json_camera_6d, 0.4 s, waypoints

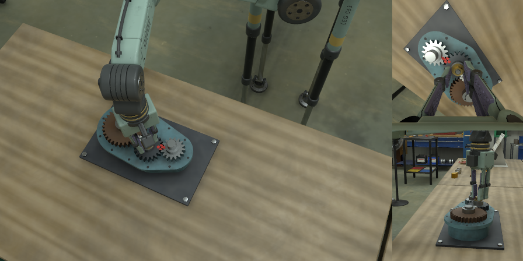R -122 22 920, 6 45 89, -91 40 -14, 27. Camera 939, -6 -45 -89
{"arm": {"position": [-0.122, 0.022, 0.920], "rotation": [0.419, 0.799, -0.430, -0.906, 0.397, -0.145], "gripper": 0.027}}

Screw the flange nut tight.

{"arm": {"position": [-0.122, 0.021, 0.921], "rotation": [0.972, 0.180, -0.152, -0.229, 0.874, -0.429], "gripper": 0.027}}
